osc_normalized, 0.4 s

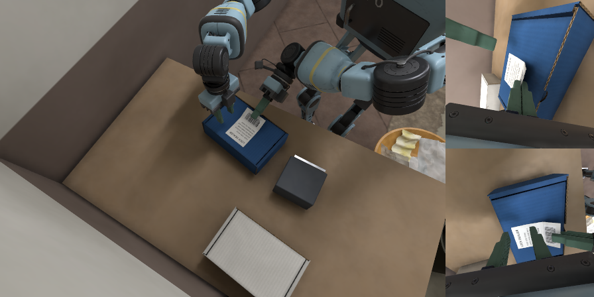R 636 -77 141, -2 17 -99, -99 -15 0, 36. L 549 -34 97, 84 14 -53, -52 -9 -85, 0. Base. Camera 865 256 818, -21 -34 -92, -79 61 -5

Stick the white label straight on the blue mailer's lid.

[-0.058, 0.278, -0.240, 0.001, -0.013, 0.014, 0.35, 0.001, -0.001, -0.006, 0.000, 0.000, 0.000, 1.00, 0.000, 0.000, 0.000]
